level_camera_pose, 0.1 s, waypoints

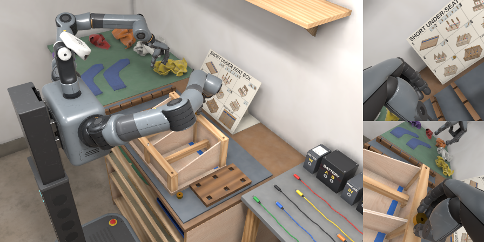R 76 981 1313, -1 100 -1, -36 0 93, 19, tips 16 27 123, 25 63 124, 6 63 124, -13 42 56. L -95 922 1647, 0 100 0, -83 0 -55, 54, tips 17 13 122, 24 -58 126, 6 -57 124, -12 -33 68. Base. Camera 1196, 0 62 78, 100 -1 0
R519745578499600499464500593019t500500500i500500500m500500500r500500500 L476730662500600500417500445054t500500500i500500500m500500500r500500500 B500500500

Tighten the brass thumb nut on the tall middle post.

R519745579500600499518501598005t503517496i499493498m500492497 L476730662501600500417500445054t500499500r500499500
